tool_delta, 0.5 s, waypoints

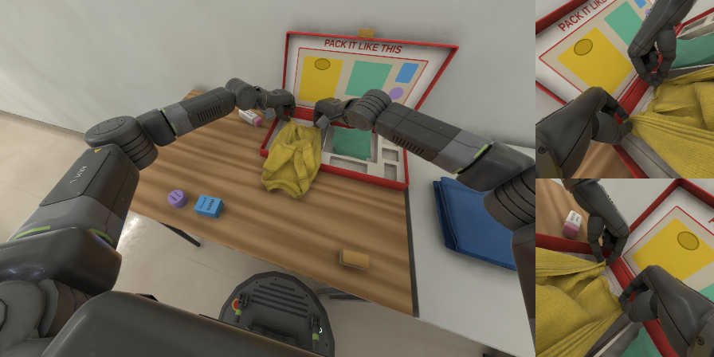R 157 425 503, -10 96 27, -33 -29 90, 0, tips 10 45 121, 17 51 123, 7 45 63, -10 43 56, -22 42 51. L 60 425 550, 29 93 20, -77 36 -53, 0, tips 16 -41 123, 16 -56 125, 7 -45 63, -10 -43 56, -22 -42 51. Base. Camera 455, -3 83 55, 100 4 0

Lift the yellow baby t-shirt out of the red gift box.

R494505503502500502500t508522489i504478488m500500500r500500500l501499501 L498501502500499496500t503475488i505528486m500500500r500500500l500500500
